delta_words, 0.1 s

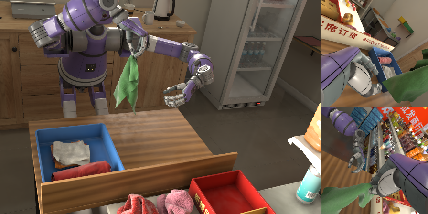R -17 511 1215, 8 98 -17, 99 -7 10, 0, tips 14 40 125, 21 51 126, 4 51 127, -13 47 121. L 138 707 1269, -95 31 -6, -13 -21 97, 23, tips 16 -29 123, 21 -67 125, 4 -68 125, -12 -70 122. Base. Camera 927, 8 52 85, 99 -16 0

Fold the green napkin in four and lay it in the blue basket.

R left 3 up 3 away 3 ccw 7 open 1t503520492i499487495m501492496r500500500 L left 10 down 5 near 5 tipaway 3 cw 1 tipleft 2 open 7t500505501i500498501m500500501r500500500 B500500500
